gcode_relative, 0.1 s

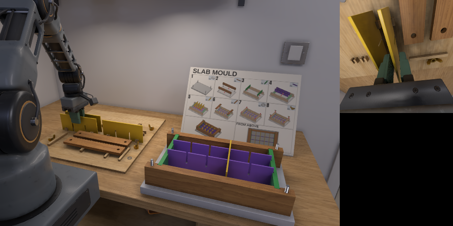R 501 204 70, 0 0 -100, -100 -1 0, 16. Base. Camera -201 -400 463, 88 27 -39, 30 -96 1

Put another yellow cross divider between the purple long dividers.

G91 G1 X0.0 Y0.0 Z0.0 A0.0 B0.0 C0.0 S0.2
